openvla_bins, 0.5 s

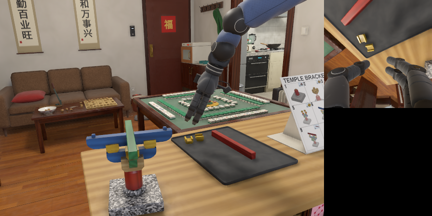R 120 26 930, -33 85 42, -24 35 -90, 43, tips 0 -33 176, 15 32 179, -15 32 178. Base. Camera 430, -4 -96 -27

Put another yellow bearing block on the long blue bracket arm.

159 151 190 103 87 96 72 128 128 128 128 128 128 128 128 128 128 128 128
